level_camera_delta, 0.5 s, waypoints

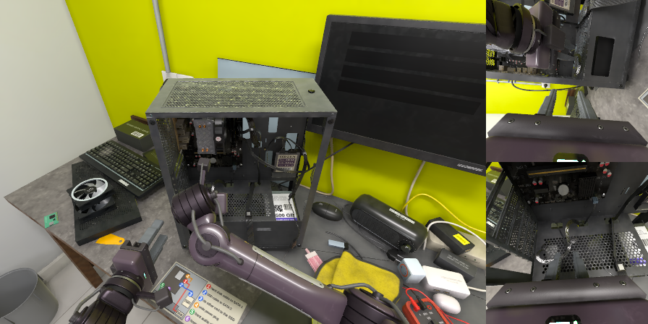R -93 490 449, 0 72 70, 100 0 1, 22. L -196 477 341, 19 11 98, 2 99 -11, 40. Base. Head 0 38. Camera 680, 0 61 79, 100 0 0

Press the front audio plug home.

R494517516500498500500 L500500500 B500500500
